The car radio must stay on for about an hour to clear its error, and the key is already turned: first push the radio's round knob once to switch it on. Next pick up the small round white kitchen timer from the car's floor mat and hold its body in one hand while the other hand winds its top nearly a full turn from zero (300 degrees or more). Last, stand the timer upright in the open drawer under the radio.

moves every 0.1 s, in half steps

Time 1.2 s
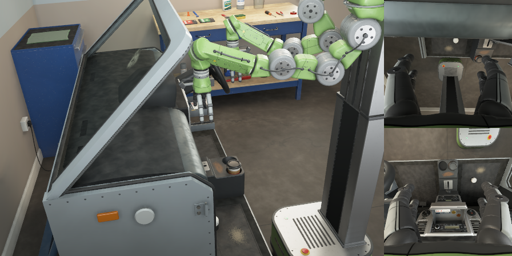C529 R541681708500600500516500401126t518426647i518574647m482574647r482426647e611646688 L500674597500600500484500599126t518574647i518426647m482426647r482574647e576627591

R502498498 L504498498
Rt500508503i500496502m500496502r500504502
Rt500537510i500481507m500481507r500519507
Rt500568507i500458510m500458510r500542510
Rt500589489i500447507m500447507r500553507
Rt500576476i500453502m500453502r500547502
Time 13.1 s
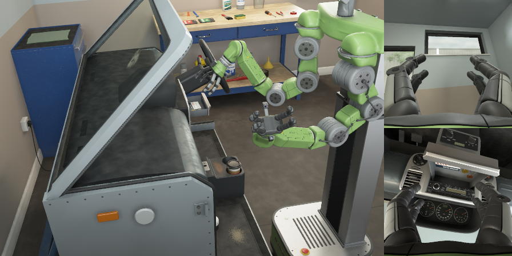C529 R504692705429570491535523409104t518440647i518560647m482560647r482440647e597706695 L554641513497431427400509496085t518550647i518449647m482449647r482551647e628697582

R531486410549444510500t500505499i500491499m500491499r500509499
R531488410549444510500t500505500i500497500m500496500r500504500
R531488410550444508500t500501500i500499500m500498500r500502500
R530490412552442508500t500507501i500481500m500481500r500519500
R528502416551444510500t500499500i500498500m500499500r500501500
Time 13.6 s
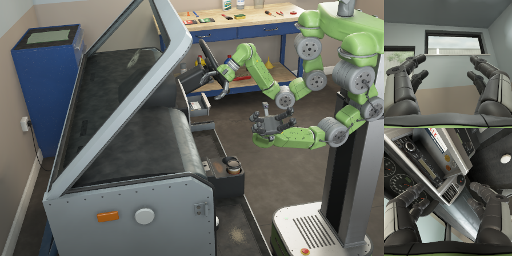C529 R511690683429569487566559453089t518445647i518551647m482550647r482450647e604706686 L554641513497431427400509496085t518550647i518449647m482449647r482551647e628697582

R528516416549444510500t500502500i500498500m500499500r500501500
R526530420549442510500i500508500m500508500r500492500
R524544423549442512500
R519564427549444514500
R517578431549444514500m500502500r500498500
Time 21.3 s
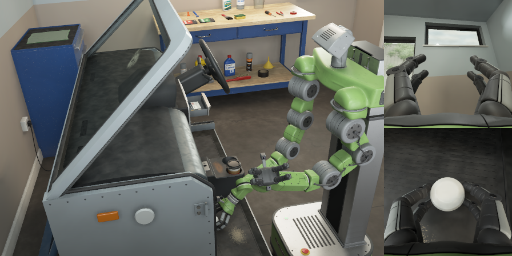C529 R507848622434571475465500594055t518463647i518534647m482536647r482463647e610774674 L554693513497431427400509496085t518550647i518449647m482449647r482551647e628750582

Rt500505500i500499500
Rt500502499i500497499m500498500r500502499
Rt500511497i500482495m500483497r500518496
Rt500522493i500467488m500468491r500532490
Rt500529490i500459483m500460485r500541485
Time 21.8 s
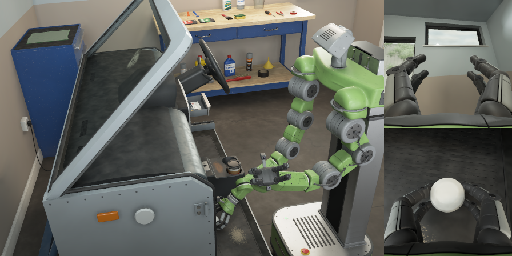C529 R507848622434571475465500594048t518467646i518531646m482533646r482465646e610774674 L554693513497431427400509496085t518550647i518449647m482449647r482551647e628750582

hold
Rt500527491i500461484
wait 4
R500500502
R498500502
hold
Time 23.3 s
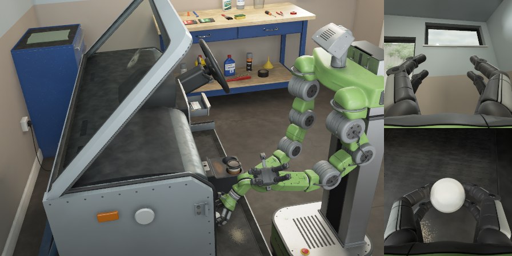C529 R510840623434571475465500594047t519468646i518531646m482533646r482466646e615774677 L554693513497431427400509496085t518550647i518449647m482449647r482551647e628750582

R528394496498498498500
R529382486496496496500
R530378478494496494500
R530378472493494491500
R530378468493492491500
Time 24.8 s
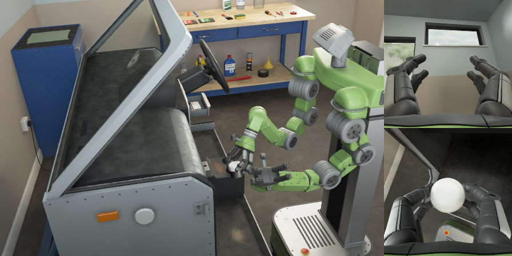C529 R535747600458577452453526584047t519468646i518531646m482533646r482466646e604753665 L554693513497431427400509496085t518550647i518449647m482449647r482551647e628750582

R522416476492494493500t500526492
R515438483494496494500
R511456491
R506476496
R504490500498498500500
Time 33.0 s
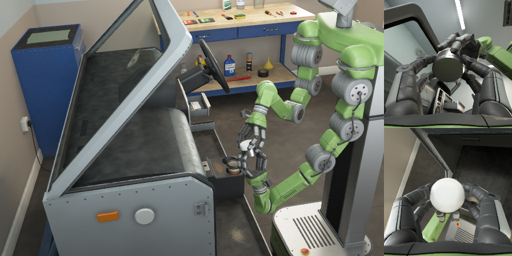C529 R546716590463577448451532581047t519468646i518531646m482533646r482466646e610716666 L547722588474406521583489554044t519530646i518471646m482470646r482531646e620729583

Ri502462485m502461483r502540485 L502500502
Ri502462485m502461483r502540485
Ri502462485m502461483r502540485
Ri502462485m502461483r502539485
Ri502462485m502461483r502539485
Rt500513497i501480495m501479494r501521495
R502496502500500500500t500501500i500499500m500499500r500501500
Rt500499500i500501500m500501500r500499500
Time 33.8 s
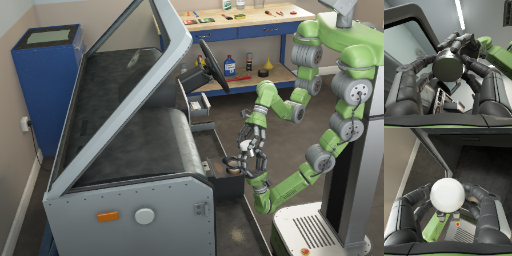C529 R546716590463577448451532581049t519467646i518532646m482534646r482465646e610716666 L547722588474406521583489554044t519530646i518471646m482470646r482531646e620729583

Rt500498500i500501500m500501500r500499500 L502498502
Rt500498500m500501500r500498500 L502498502
Rt500498500i500501500m500501500r500498500
Rt500496500i500506500m500504500r500496500
Ri500507500r500497500
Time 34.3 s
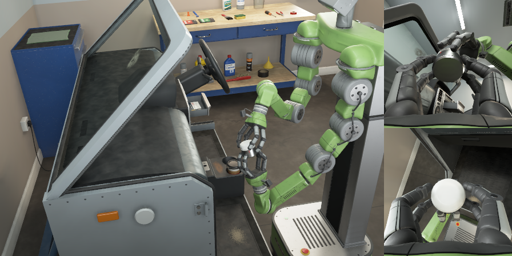C529 R546715590463577448451532581058t519463646i518537647m482538646r482461646e610716666 L547722588474406521583489554044t519530646i518471646m482470646r482531646e620729583

Rt500497500i500505500r500499500
Ri500501500m500501500
R502498500504494496500t500494500i500504500m500504500r500495500
R500496500511482491500t500494500i500505500m500506500r500494500
R496492502519468481500i500505500
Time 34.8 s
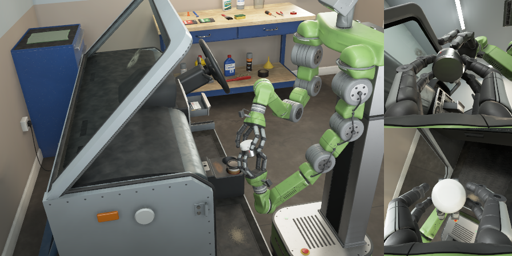C529 R546715590472581449445530578071t519456646i518543647m482544646r482456646e607714664 L547722588474406521583489554044t519530646i518471646m482470646r482531646e620729583

R492490501528454470500
R492488501531448466500
R494486502528452470500
R496490500524456474500t500502500i500499500m500498500r500502500
R498492500522462478500i500497500m500497500r500503500
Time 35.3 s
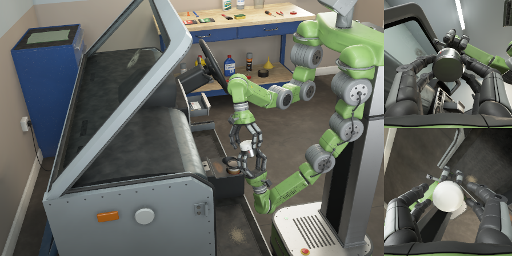C529 R544713590515594469424531557073t519456646i518545647m482545646r482456646e590690654 L547722588474406521583489554044t519530646i518471646m482470646r482531646e620729583

R500494502519468481500t500509500i500488499m500487500r500512499e466408473
R502498502513478487500t500503500i500497500m500496500r500503500
R504500502t500505500i500495500m500495500r500505500
Rt500505501i500495501m500495501r500505501
Rt500505500i500495500r500505500
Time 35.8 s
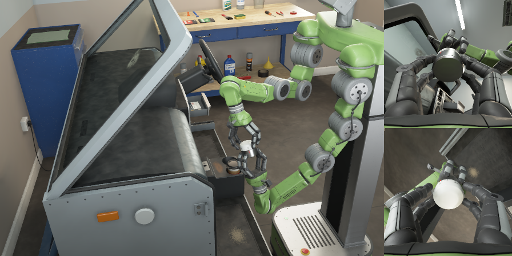C529 R545712590526594479419533549055t519465647i518535647m482535647r482465646e586676650 L547722588474406521583489554044t519530646i518471646m482470646r482531646e620729583

Rt500505500i500495500m500495500r500505500
Rt500505500i500495500m500499500r500505500
Rt500505500i500495500m500501500
Rt500501500i500500499r500499500
Rt500507498i500487497m500486497r500512497
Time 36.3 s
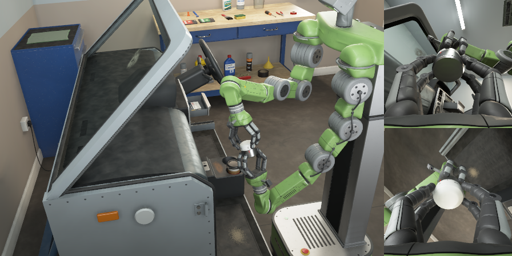C529 R545712590526594479419533549048t519469647i518533647m482535647r482468647e586676650 L547722588474406521583489554044t519530646i518471646m482470646r482531646e620729583

Rt500516495i500474492m500472492r500525493
Rt500523492i500465488m500465488r500534488 Li501538484m501539484r501461484
Rm500467489 Li501538484m501539484r501461484
Rm500468489 Li501538484m501539484r501461484
R502498502 Li501538484m501539484r501461484
Li501538484m501539484r501461484
Li501538484m501539484r501461484
Li501538484m501539484r501461484
R502498502504518496500e500494502 Li501538484m501539484r501461484
R502498502511544491500e500490502 Li501538484m501539484r501461484
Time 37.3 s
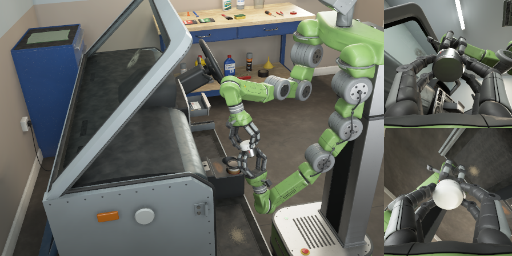C529 R545712590525594479425533557043t519471646i518530646m482531646r482469646e586676650 L547722588474406521584489554044t519530646i518471646m482470646r482531646e620728583

R502498502519570485500 Li502538484m502539484r502461484
R502500502524590480500e496504500 Li502538484m502539484r502461484
R502498502526602478500 Li502538484m502539484r502461484
R502498504528604478500e498504500 Li502538484m502539484r502461484
R502498504528604476500e498498500 Li502538484m502538484r502461484
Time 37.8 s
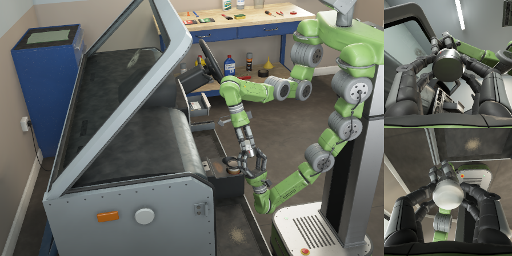C529 R545712590526594479504521598043t519471646i518530646m482531646r482469646e586677650 L547722588474406521584489554044t519530646i518471646m482470646r482531646e619728583

R502498504528604476500e498496500 Li502538484m502539484r502461484
R502498502530604478500e500498500 Li502538484m502538484r502461484
R502498502530604478500e500498500 Li502538484m502538484r502461484
R502498504528604476500e498500500 Li502538484m502539484r502461484
R504498504528604476500e498500500 Li502538484m502539484r502461484
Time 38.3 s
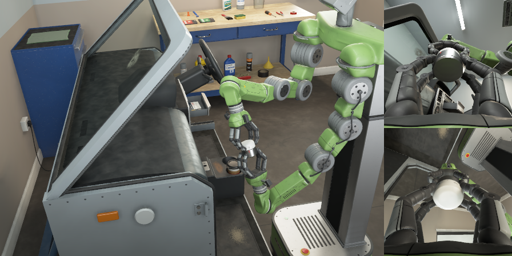C529 R544712591526594478585489552043t519471646i518530646m482531646r482469646e586677650 L547722588474406521584489554044t519530646i518471646m482470646r482531646e619728583

R504498502530604476500e500498498 Li502538484m502538484r502461484
R504498502530604476500e498496498 Li502538484m502538484r502461484
R504498502530604476500e498496500 Li502538484m502538484r502461484
R504498502528604476500e500496500 Li502538484m502538484r502461484
R504498502528604476500e498498500 Li502538484m502538484r502461484
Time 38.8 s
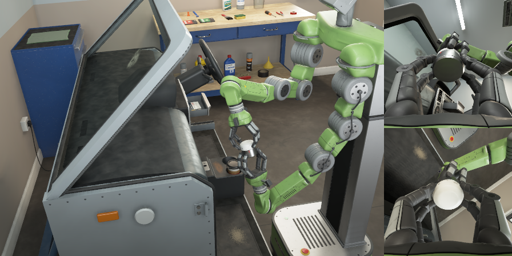C529 R545712591525594478583468455043t519471646i518530646m482531646r482469646e586677651 L547722588474406521584489554044t519530646i518471646m482470646r482531646e619728583

R504498502530604476500e498498498 Li502538484m502538484r502461484
R502498500530604476500e496496498 Li502538484m502538484r502461484
R502498500528604476500e498496498 Li502538484m502538484r502461484
R504498502528604476500e498496500 Li502538484m502538484r502461484
R504498502528604476500e498498500 Li502538484m502538484r502461484
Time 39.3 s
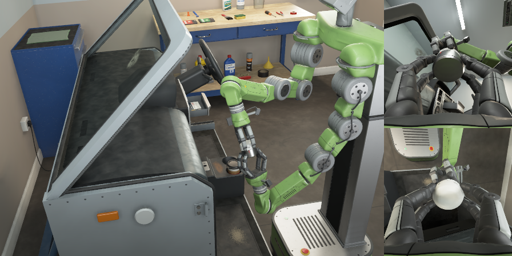C529 R545712590525594479510476403043t519471646i518530646m482531646r482469646e586676650 L547722588474406521584489554044t519530646i518471646m482470646r482531646e619728583

R502496500528604476500e496500498 Li502538484m502538484r502461484
R502496500528602476500e496500498 Li502538484m502538484r502461484
R502498500528604476500e496498498 Li502538484m502538484r502461484
R502498502528604476500e498498500 Li502538484m502538484r502461484
R502498502528604476500e498500500 Li502538484m502538484r502461484
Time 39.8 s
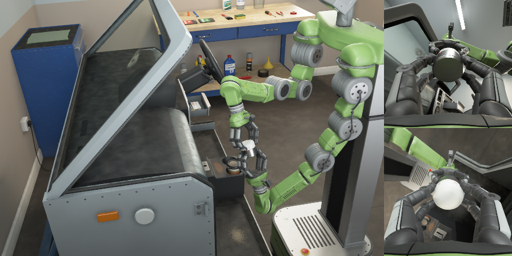C529 R545712590525594479417510445043t519471646i518530646m482531646r482469646e586676650 L547722588474406521584489554044t519530646i518471646m482470646r482531646e619728583

R502498502528604476500 Li502538484m502538484r502461484
R502498502523586482500 Li502538484m502538484r502461484
R502498500517562487500 Li502538484m502538484r502461484
R502498500509534493500 Li502538484m502538484r502461484
R502498502502512496500 Li502538484m502538484r502461484
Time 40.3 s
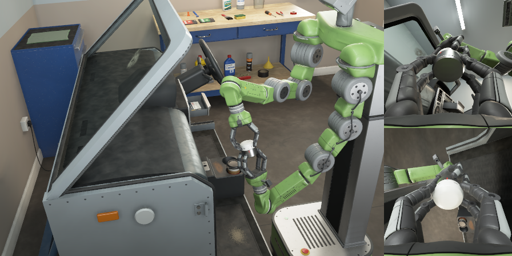C529 R545712590525595479404526503043t519471646i518530646m482531646r482469646e585679649 L547722588474406521584489554044t519530646i518471646m482470646r482531646e619728583

Li502538484m502538484r502461484
Li502538484m502538484r502461484
Lt499477492i502535486m502535486r502464486
Lt499489498i501517496m501517496r501483496
Lt500501500i500500501m500500501r500500501
R502498502500502500500i501468489m501468489r501533488 Li500499500m500499500r500501500
Lt500501500i500499500m500499500r500501500
Lt500501499i500499499m500499499r500501499
Lt500503500i500497500m500497500r500503500
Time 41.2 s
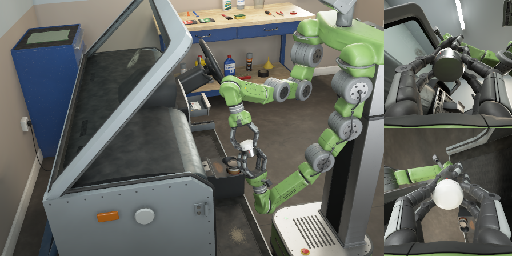C529 R545712590525594479404527503043t519471646i518530646m482531646r482469646e585679650 L547722588474406521583489554049t519533646i518468647m482467646r482534646e619728583

Lt500506500i500493500m500494500r500505500
Lt499505501i500494500m500495500
Lt499502500i500497500m500497500r500502500
Ri501468488m501468489r501534487 Lt499501500i500498500r500501500
Ri501468488m501468489r501534487 L506512498t500506500i500494500m500494500r500506500
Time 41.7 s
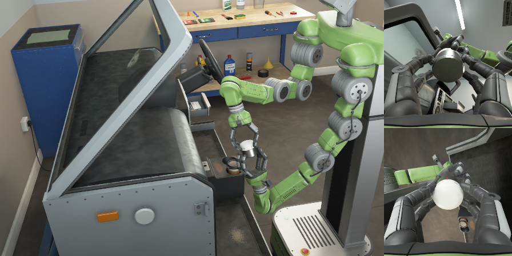C529 R545712590525594479404527504043t519471646i518530646m482531646r482469646e585679650 L547722588474406521583489554060t518538646i518462647m482462646r482538646e619728583

Ri501468488m501468489r501533487 L510532495t500510500i500490500m500490500r500510500
Ri501468488m501468489r501533487 L515544485500500496500
Ri501468488m501468489r501533487 L518546477501500490500t500504500e499514490
R493488520501490508500i501468489m501468489r501533488 L520538469503500484500e523514494
R477476544504476522500i501468489m501468489r501533488 L519526465504500478500e548512497
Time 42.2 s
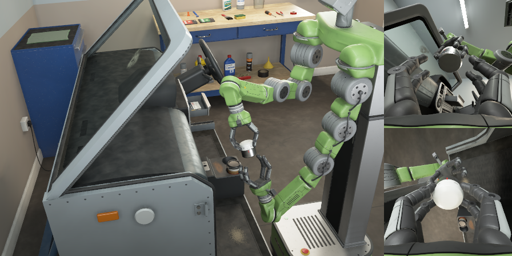C529 R544712592524595480403525501043t519471646i518530646m482531646r482469646e586677650 L550733583467408520582483554079t518548646i518452647m482452646r482548646e620732581

R461464569505462536500t499521493i501468488m501468489r501533487 L514514467504500476500
R451458591507452545500i501468488m501468489r501533487 L512508473504500478500
R445454600511448549500i501468488m501468489r501533487e519508535 L507504480503500484500
R441454602511446549500i501468489m501468489r501533488e512538533 L505502486503498488500
R440458604511446545500i501468489m501468489r501533488e505544536 L503502492503498492500
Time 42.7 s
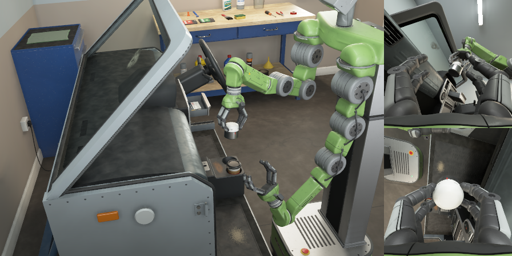C529 R529701615490599489410486459043t519471646i518530646m482531646r482469646e591677659 L552736575452414518578467553080t518548646i518452647m482452646r482548646e631732582

R442464608511448539500i501468489m501468489r501533488e503538540
R446470612510448531500i501468489m501468489r501533488e497528544 L502498500
R450474615510450523500i501468489m501468489r501533488e489516547
R451480619511452513500i501468488m501468489r501533487e481502547
R453486619512454505500i501468488m501468489r501533487e473490546
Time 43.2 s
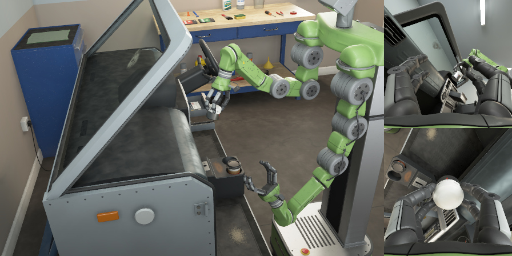C529 R514694645470595487445472421043t519471646i518530646m482531646r482469646e589683672 L553736575451415517577466553080t518548646i518452647m482452646r482548646e633733583

R457492619512456499500i501468489m501468489r501533488
R459496619515456493500i501468489m501468489r501533488
R461496620515458489500i501468488m501468489r501533487
R463498620515460487500i501468488m501468489r501533487
R463500618517460485500i501468488m501468489r501533487
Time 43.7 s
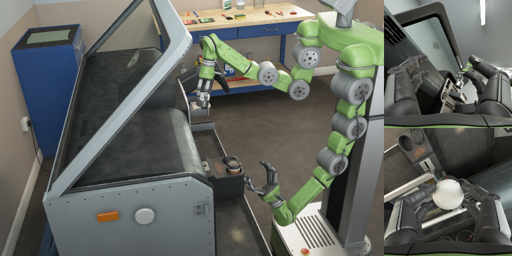C529 R503693675482598487477483404043t519471646i518530646m482531646r482469646e580670684 L552736575450415517577466553080t518548646i518452647m482452646r482548646e633733583

R463502618517460485500i501468489m501468489r501533488e443446540
R466500608515464487500i501468489m501468489r501533488e443460538
R471500590513468489500i501468489m501468489r501533488e450470532 Le482490493
R479498571513474493500i501468488m501468489r501533487e458480525
R484498551510482495500i501468488m502468489r501533487
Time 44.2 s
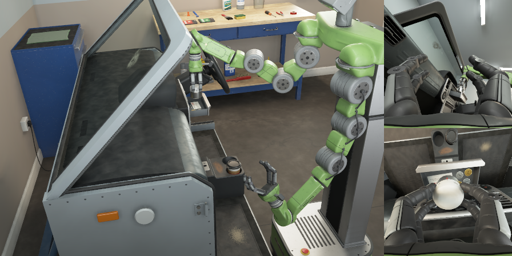C529 R494694705499600497511497401043t519471646i518530646m482531646r482469646e566659694 L552736575450415517577466554080t518548646i518452647m482452646r482548646e632732582

R492508527506490498500i501468489m502468489r501533488
R499524508i502468489m502468489r501533488
R502540498i502468488m502468489r501533487
R502548498502500500500i502468488m502468489r501533487
R502544498i502468488m502468489r502533487
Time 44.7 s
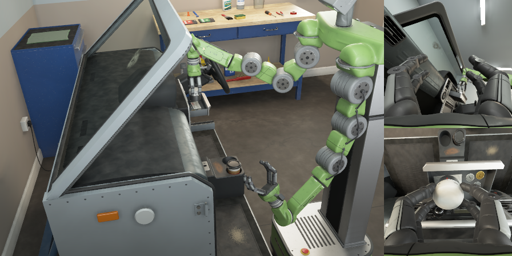C529 R493702709500600500515500401043t519471646i518530646m482531646r482469646e564665696 L553736575450415517577466553080t518548646i518452647m482452646r482548646e632732582

R502534498i502468489m502468489r502533488
R502518498i502468489m502468489r502533488
Ri502468488m502468489r502533487
R504498498i502468488m502468489r502533487
Ri502468488m502468489r502533487
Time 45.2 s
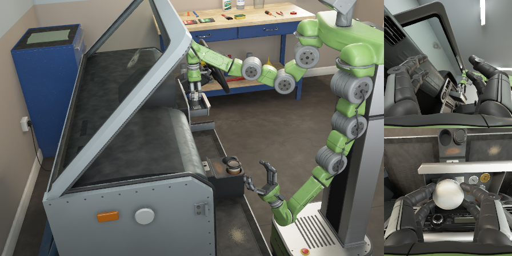C529 R492708709500600500515500401043t519471646i518530646m482531646r482469646e565669695 L552736575450415517577466553080t518548646i518452647m482452646r482548646e632732582

Ri502468488m502468489r502533487
Ri502468488m502468489r502533487
Ri502468488m502468489r502533487
R502496496i502468488m502468489r502533487
Ri502468488m502468489r502533487
Ri502468488m502468489r502533487
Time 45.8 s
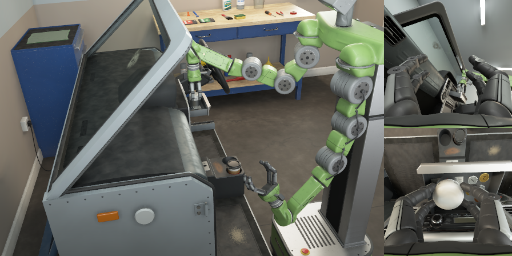C529 R492708709500600500515500401043t519471646i518530646m482531646r482469646e565669695 L552736575450415517577466553080t518548646i518452647m482452646r482548646e632732582

Ri502468488m502468489r502533487
Ri502468488m502468489r502533487
R504498500i502468488m502468489r502533487
R504502500i502468488m502468489r502533487
R502506498i502468488m502468489r502533487
R502506498i502468488m502468489r502533487
R502506498i502468488m502468489r502533487
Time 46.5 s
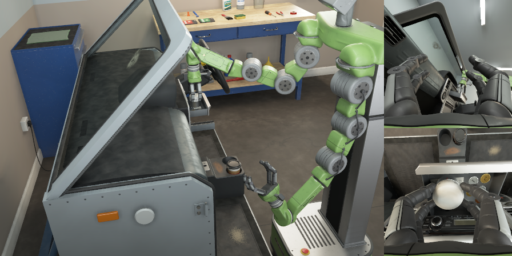C529 R492709709500600500516500401043t519471646i518530646m482531646r482469646e565670695 L552736575450415517577466553080t518548646i518452647m482452646r482548646e632732582

R502506500i502468488m502468489r502533487
R504508500i502468489m502468489r502533488
R502496498i502468489m502468489r502533488
Ri502468489m502468489r502533488
R502498500i502468489m502468489r502533488
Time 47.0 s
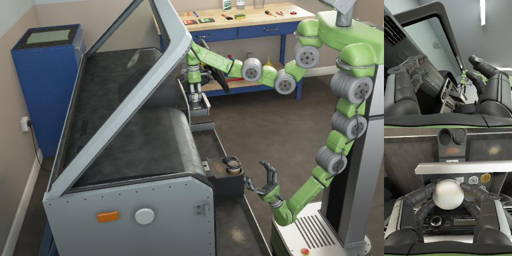C529 R492709709500600500516500401043t519471646i518530646m482531646r482469646e564671695 L552736575450415517577466553080t518548646i518452647m482452646r482548646e632732582

Ri502468489m502468489r502533488
Ri502468489m502468489r502533488
Ri502468489m502468489r502533488
Rt499520494i502469490m502470490r502531489
Rt500510498i501485497m501485497r501516497
Rt500499500i500499500m500500501r500500501
Ri500501500m500501500r500499500
Rt500499500i500501500m500501500r500499500
Rt500499500i500501500m500501500r500499500
Rt500497500i500502500m500503500r500498500
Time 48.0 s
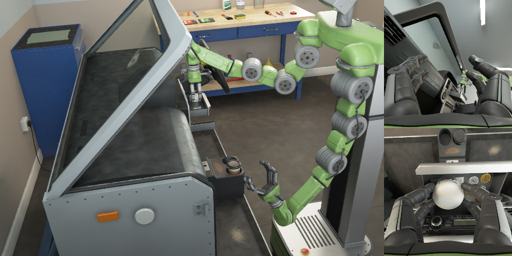C529 R492709709500600500515500401049t519468646i518533647m482534647r482467646e565671695 L552736575450415517577466553080t518548646i518452647m482452646r482548646e632732582

Rt500493500i500506500m500507500r500493500
Rt500493500i500507500r500494500
Ri500504500m500503500r500496500
Rt499499500i500501500m500499500r500499500
R504482500t499495500i500505500m500504500r500495500
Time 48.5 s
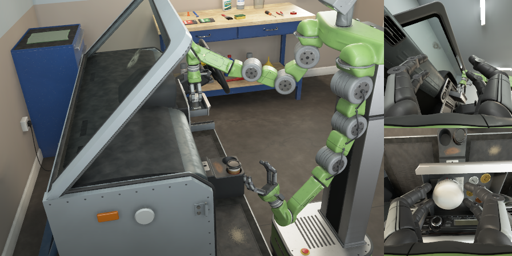C529 R492709709500600500515500401062t519461646i518539647m482540647r482461647e565671695 L552736575450415517577466553080t518548646i518452647m482452646r482548646e632732582

R504454500t500491500i500509500m500508500r500491500
R516434499497500508500m500508500
R538428497497500520500
R556440498496498530500
R566456499494498534500
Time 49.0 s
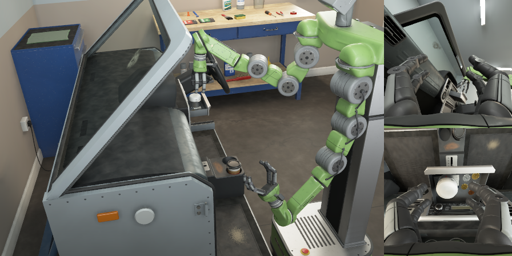C529 R497696709490599499516500401079t519452646i518547647m482547647r482453647e574668695 L552736575450415517577466553080t518548646i518452647m482452646r482548646e632732582

R568472499493500536500
R566480499493500536500
R560482498494500532500
R552484498494500526500
R540490499497500518500
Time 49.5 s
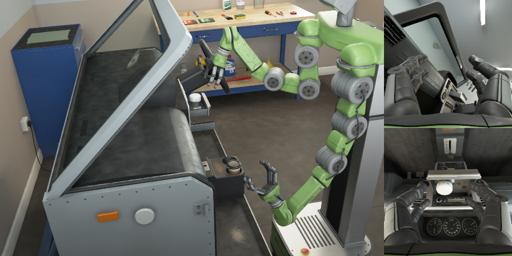C529 R513688708458591494516500401079t519452646i518548647m482547647r482452647e594686695 L553736575451415517577466553080t518548646i518452647m482452646r482548646e632732582

R530492498497500512500
R518496499497500508500
R508498499
hold
R502500500
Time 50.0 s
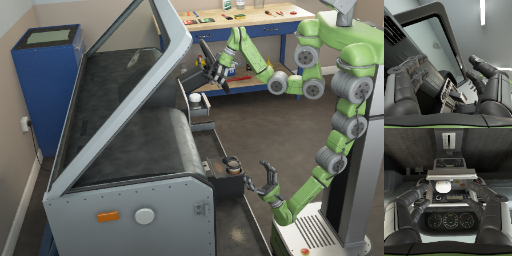C529 R518687708450586492516500401079t519452646i518548647m482547647r482452647e597690695 L552736575450415517577466553080t518548646i518452647m482452646r482548646e632732582

hold
hold
hold
R502500500
hold
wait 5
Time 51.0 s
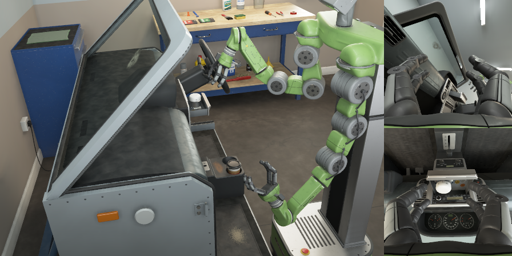C529 R518687708451587492516500401079t519452646i518548647m482547647r482452647e597690695 L553736575450415517577466553080t518548646i518452647m482452646r482548646e632732582

hold
hold
hold
hold
hold
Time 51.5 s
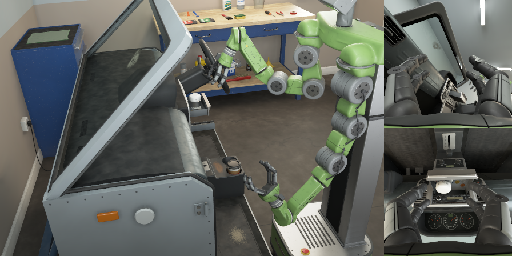C529 R518687708451587492516500401079t519452646i518548647m482547647r482452647e597690695 L553736575450415517577466553080t518548646i518452647m482452646r482548646e632732582

hold
hold
hold
hold
hold
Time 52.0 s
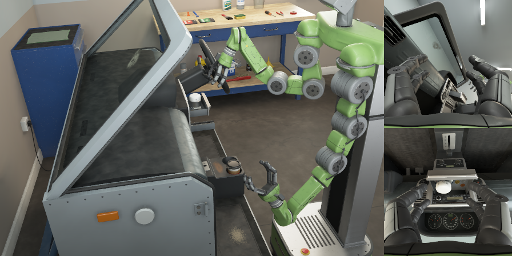C529 R518687708451587492516500401079t519452646i518548647m482547647r482452647e597690695 L553736575450415517577466553080t518548646i518452647m482452646r482548646e632732582

done
